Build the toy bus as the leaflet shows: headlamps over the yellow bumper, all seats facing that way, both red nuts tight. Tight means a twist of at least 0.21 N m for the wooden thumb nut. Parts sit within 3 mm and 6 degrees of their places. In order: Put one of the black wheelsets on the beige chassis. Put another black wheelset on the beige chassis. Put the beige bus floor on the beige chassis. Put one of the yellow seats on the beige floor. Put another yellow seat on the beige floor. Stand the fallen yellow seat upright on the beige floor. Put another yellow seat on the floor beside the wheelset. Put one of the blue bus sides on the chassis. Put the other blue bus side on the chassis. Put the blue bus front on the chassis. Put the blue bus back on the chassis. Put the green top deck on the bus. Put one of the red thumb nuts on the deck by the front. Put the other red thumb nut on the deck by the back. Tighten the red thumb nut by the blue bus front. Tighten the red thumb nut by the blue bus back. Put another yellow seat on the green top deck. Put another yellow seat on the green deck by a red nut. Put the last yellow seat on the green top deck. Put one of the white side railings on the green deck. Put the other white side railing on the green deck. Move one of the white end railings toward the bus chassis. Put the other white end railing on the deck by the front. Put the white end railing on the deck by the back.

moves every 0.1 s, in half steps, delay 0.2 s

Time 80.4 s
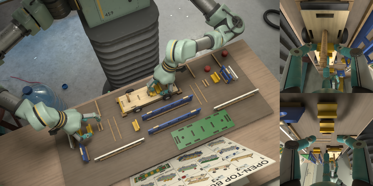C563 R428704318540590516508479597064t500460647i535520646m465520646e347634345 L498709359466593487576519438040t500531647i529481647m484490643e573670406

Lt500508500i508497500m486492502
Li504499500m487492502
Li500501500m491495502
hold
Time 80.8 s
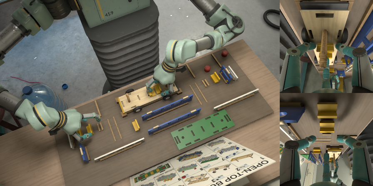C563 R428704318540590516508478597064t500460647i535520646m465520646e347634345 L498709359466593487576519438057t500538646i535479647m474485645e573670407

hold
hold
L497498500
L496498499500500497500
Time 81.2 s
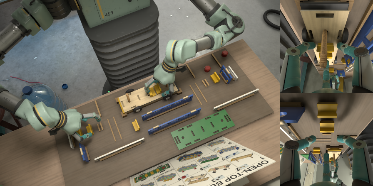C563 R428704318540590516508479597064t500460647i535520646m465520646e347634345 L498709359466593487576519438065t500540646i536479647m465480647e573670407

L491498498501500496500
L491498498502500494500
L490498500502500494500
L493500500502500494500
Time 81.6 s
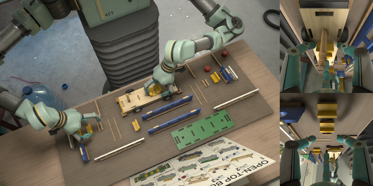C563 R428704318540590516508479597064t500460647i535520646m465520646e347634345 L497709359468594487576518438065t500541646i536479647m465480647e573670405

L494498501
hold
hold
L500498503
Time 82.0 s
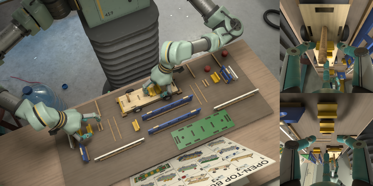C563 R428704318540590516508478597064t500460647i535520646m465520646e347634345 L496709358470595489577516438065t500541646i536479647m465480647e571669403

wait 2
L493494500496502509500
L484488498493504520500
L475488496489506532500
L471488495484506538500
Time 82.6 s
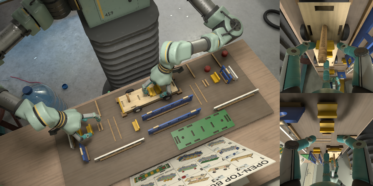C563 R428704318540590516508479597064t500460647i535520646m465520646e347634345 L495709358469594488576517437065t500541646i536479647m465480647e571669402

L471494495484504538500
L475496496485504534500
hold
L491498498
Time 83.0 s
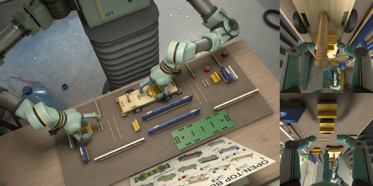C563 R428704318540590516508479597064t500460647i535520646m465520646e347634345 L490707357451586483570526434065t500541646i536479647m465480647e571676409

hold
hold
hold
hold
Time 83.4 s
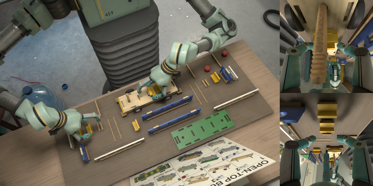C563 R428704318540590516508479597064t500460647i535520646m465520646e347634345 L488707356445582481567529432065t500541646i535479647m465480647e570680413

Lt500496500i496502500m504502500
Lt500488500i490506500m510506500
Lt500497500i495503499m505503499
Lt500498500i498501500m502501500
Lt500499500i498501500m501501500
Lt500493499i494504499m506503499
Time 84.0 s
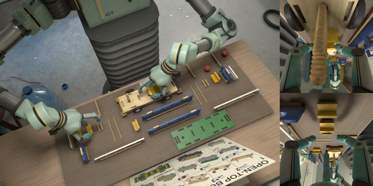C563 R428704318540590516508479597064t500460647i535520646m465520646e347634345 L488707356445581481567529432051t500533647i529483647m472484647e570680413

Lt500491498i489506497m510506497
Lt500490497i488507496m511506496
Li490508496
L500494503t500490497i491511496m505503498
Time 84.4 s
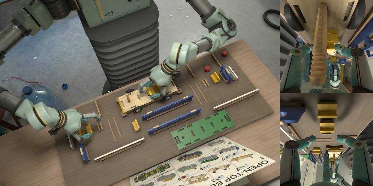C563 R428704318540590516508479597064t500460647i535520646m465520646e347634345 L488707356445581481567529432045t500532646i527483647m476486645e570680413

L500490503501500498500m503502500
L497488500504500488500i493512496
L494490501509498474500
L491492498515498464500
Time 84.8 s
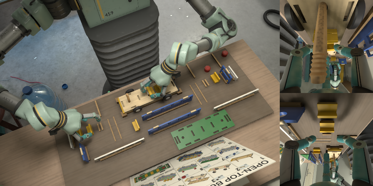C563 R428704318540590516508479597064t500460647i535520646m465520646e347634345 L488707356446582481568529432037t500530646i524481646m484491643e570679412

L490496497518496456500
L490498497518496453500i493513497m499500500
L490500497516496452500
L491500498516498452500
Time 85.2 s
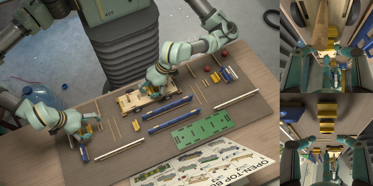C563 R428704318540590516508479597064t500460647i535520646m465520646e347634345 L487706356459590486572522434036t500531646i525482646m485491643e567673402

L491502498518498453500
L493502500517496458500
L494502501513496462500t500492498i493512496m500499500
L497500500509498474500
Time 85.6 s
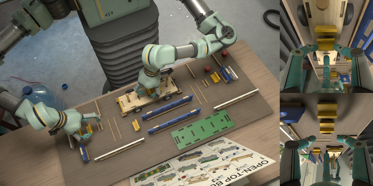C563 R428704318540590516508478597064t500460647i535520646m465520646e347634345 L486707355486599495578508437037t500531646i526482647m484491643e556659384

hold
hold
hold
hold
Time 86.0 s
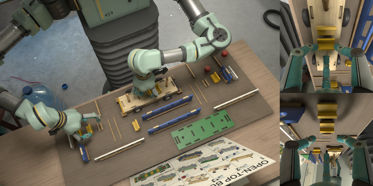C563 R428704318540590516508478597064t500460647i535520646m465520646e347634345 L486708355500600501579500438038t500531646i526483647m484490643e551655379

L500498503
hold
hold
hold
L499500504
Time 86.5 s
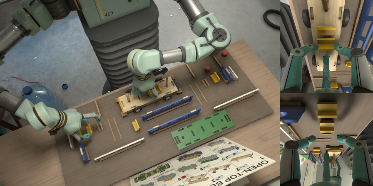C563 R428704318540590516508479597064t500460647i535520646m465520646e347634345 L486708355501600501579500438038t500531647i526483647m484490643e551655379

hold
hold
L500498503
Li494512496
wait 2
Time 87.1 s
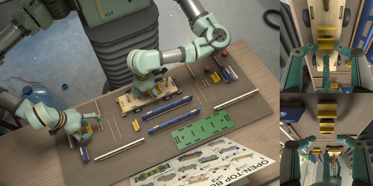C563 R428704318540590516508479597064t500460647i535520646m465520646e347634345 L486708355500600501579500438038t500531647i526483647m484490643e551655379

L502500501503502492500t500490497i492512496
L502502501506504482500
L500506500508504479500
L499508502508502479500
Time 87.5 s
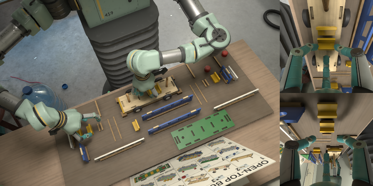C563 R428704318540590516508479597064t500460647i535520646m465520646e347634345 L486708355502600501579499438038t500531647i528484646m484490643e551655379

L499508502
L499504502
L499502502
R502496504 L499500502499500502500
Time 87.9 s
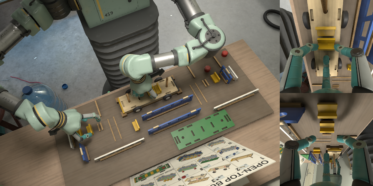C563 R428704318540590516508478597064t500460647i535520646m465520646e347634345 L486710355512599506577494437038t500531647i528484646m484490643e545651375

L497500500496500505500
L496500502496500509500
L497500500495500514500
L497500500492500517500
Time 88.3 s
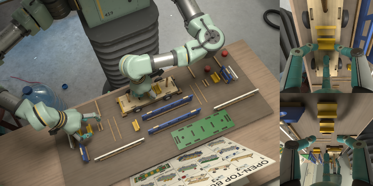C563 R428704318540590516508479597064t500460647i535520646m465520646e347634345 L485710355512599505577494437038t500531646i528484646m484490643e545652375

L496502499491500518500
L494502501491500518500
L494504501492500517500i490511496m500501500
L496504502494500515500
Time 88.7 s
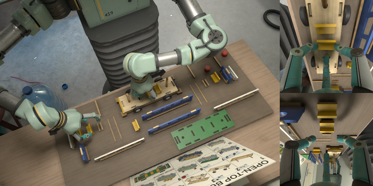C563 R428704318540590516508479597064t500460647i535520646m465520646e347634345 L484710354503600501578498437038t500531646i528484646m484490643e548654377

L499504502
L499502502
hold
hold
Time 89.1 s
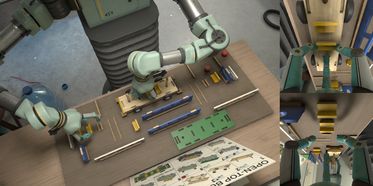C563 R428704318540590516508479597064t500460647i535520646m465520646e347634345 L484710354496600498578502437038t500531646i528484646m484491643e551658380

hold
L503500502502498501500
L505498504502496501500
L506498505
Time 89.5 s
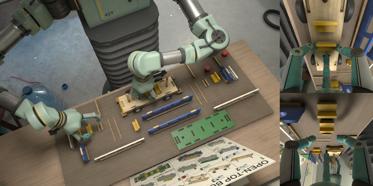C563 R428704318540590516508479597064t500460647i535520646m465520646e347634345 L483711354496600498578502437038t500531646i528484646m484491643e551658380

L506500505502496501500
hold
L502504504
L500504503
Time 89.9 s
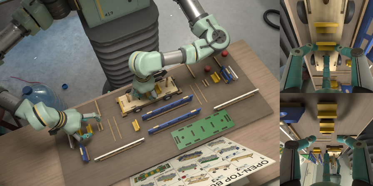C563 R428704318540590516508478597064t500460647i535520646m465520646e347634345 L484710354496600499579503439038t500531646i528484646m484491643e551658381

L499506502
L496508502
L496508502
hold
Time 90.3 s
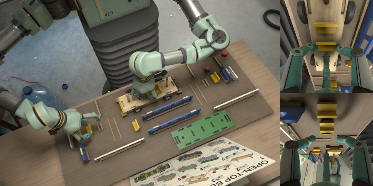C563 R428704318540590516508479597064t500460647i535520646m465520646e347634345 L484711354496600499580503439038t500531646i527484646m484491643e551659381

hold
L500500503t500493498i492508497
L500496503t500498499i497503499
Lt500501500i501500500m499500500
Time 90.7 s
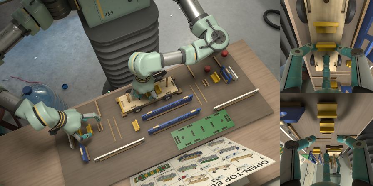C563 R428704318540590516508479597064t500460647i535520646m465520646e347634345 L484711354496600499580503440038t500531646i527484646m484491643e551659381

Lt500502500i502499500m498499500
Lt500503500i504499500m497498500
L502496504499500502500t500504500i504498500m496497500
L508490506496500509500t500507500i506497500m487492502
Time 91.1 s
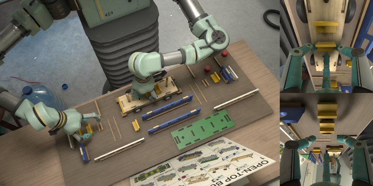C563 R428704318540590516508478597064t500460647i535520646m465520646e347634345 L484711354496600500579503439041t500533646i529482647m483491643e551659381

L514482508491500518500t500504500i503499500m487492503
L520480510487500528500m489493503
L522482511485500534500m494496502
L522488511485500534500m497498501
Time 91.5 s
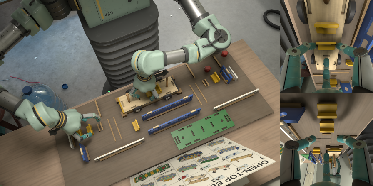C563 R428704318540590516508478597064t500460647i535520646m465520646e347634345 L484710354490599497579506439058t500539646i534480647m471484645e553660382

L519490512486500532500m498499500
L516494509489500524500
L510496507492500517500
hold
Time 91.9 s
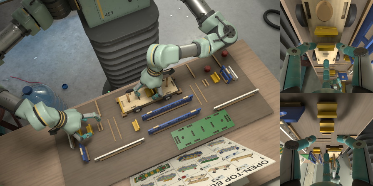C563 R428704318540590516508479597064t500460647i535520646m465520646e347634345 L487708356473596489577515438061t500539646i534480647m467481647e563666392

L502498504
hold
hold
hold
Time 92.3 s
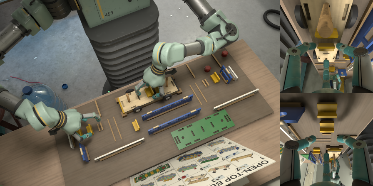C563 R428704318540590516508478597064t500460647i535520646m465520646e347634345 L488708356468594487576518438061t500539646i534480647m467481646e566669397

hold
L503498502
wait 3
Lt500496500i496502500m503502500
L502498504t500490500i491505500m504502500
Lt500496500i496503500m504502500
Lt500496500i496503500m504502500
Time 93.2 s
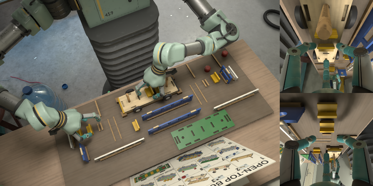C563 R428704318540590516508479597064t500460647i535520646m465520646e347634345 L488708356468594487576518438060t500538646i533481647m467481646e566669398

Lt500501500i501500500m504502500
Lm504502500
Lt500498500i496503499m502501500
Lt500493498i490506497m506504498
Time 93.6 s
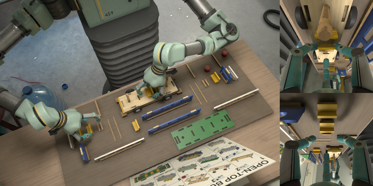C563 R428704318540590516508479597064t500460647i535520646m465520646e347634345 L488708356468594487577518438050t500533647i529483647m472483646e566669398

Lt500488497i485509495m511506496
Lt500488496m511507495
Lt500487496i488512495m508505497
Li490514495
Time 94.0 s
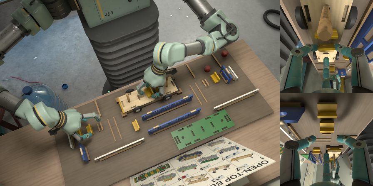C563 R428704318540590516508479597064t500460647i535520646m465520646e347634345 L488708356468594487577518438042t500532646i525482646m478487645e566669398

L502496504i491515495
L502486504t500489497
L500474503t500490497i493515496m499499501
L497464500503502490500i494515496m498499501
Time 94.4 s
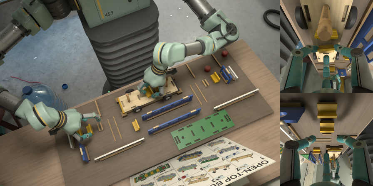C563 R428704318540590516508479597064t500460647i535520646m465520646e347634345 L488708356468594487577518438035t500530646i523481646m486492642e566669398

L493460500510502477500t500491497m497498501
L488468499515502466500t500492498i495513497
L487480498519502459500m498499501
L487498498517502460500t500490497i493513496
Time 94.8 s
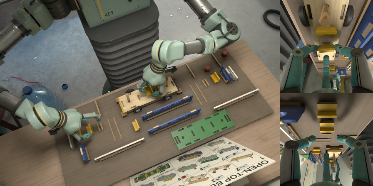C563 R428704318540590516508479597064t500460647i535520646m465520646e347634345 L488704356472595489577515438037t500531646i525482646m485491643e565665394

L491510498514502465500i492512496m501500500
L496520499508502476500m501500500
L499522502505500486500
L500518503
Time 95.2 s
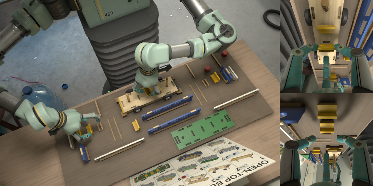C563 R428704318540590516508478597064t500460647i535520646m465520646e347634345 L486702355492600498578505438039t500532647i526484647m483490643e556654382

Lt500491497i493511496m499500500
hold
Li494511497
Li493512496
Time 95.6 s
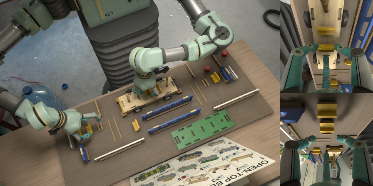C563 R428704318540590516508479597064t500460647i535520646m465520646e347634345 L486706355498600501578502438038t500532647i526484647m484490643e553654380

Lt500489497i491513496m501501500
Li490513495m502501499
L500500503502504494500
L500504503504506488500m501500500
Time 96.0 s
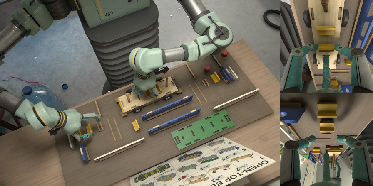C563 R428704318540590516508479597064t500460647i535520646m465520646e347634345 L486706355498600501578502438039t500531647i527484647m483490643e553654380

L500506503504506485500t500490497i492512496m499499500
L500506503t500491497m498499501
L500506503i493511497
L503506502m498499501
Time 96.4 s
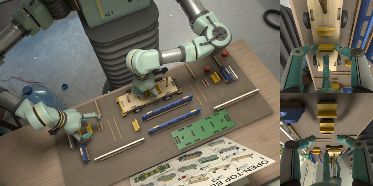C563 R428704318540590516508479597064t500460647i535520646m465520646e347634345 L486707355503600502577499436038t500531647i527484647m484490643e551652378

L503508502i492511496m499500500
L502510504
L500508503
Li491512495m501501499
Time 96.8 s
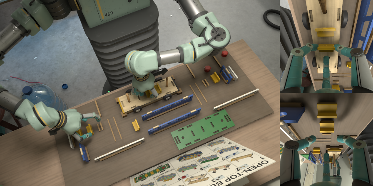C563 R428704318540590516508479597064t500460647i535520646m465520646e347634345 L487708355505600502577498436039t500531646i527483647m482490643e550652378

Lt500490497i490513495m502501499
Lt500489497i490514495m503501499
Lt500488496i489514494m503501499
hold
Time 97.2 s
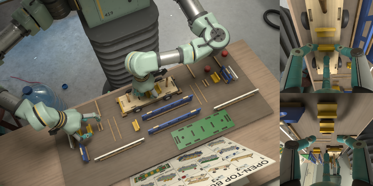C563 R428704318540590516508479597064t500460647i535520646m465520646e347634345 L486709355505600502577498436038t500531646i527484647m483491643e550653378

R500500503 Lt500491498i491509497m501501500
R500512503 Lt500497499i497504499m499500500
R499526504 Lt500501500i501500500m498499500
R501540506 Lt500502500i502500500m497498501
R501546506 Lt500503500i503499500m496498501
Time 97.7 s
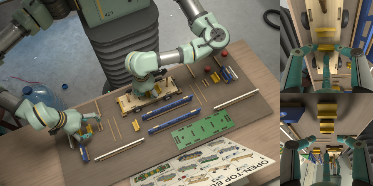C563 R428705318540590516508479597064t500460647i535520646m465520646e347634345 L486709355505600502577498436037t500531647i527483647m485492642e550653378

R502540504 Lt500504500i504499500m495497501
R500530503 Lt500506500i506498500m488493503
R500516503 Lt500503500i503499500m488493503
R500508503 Lm490494503
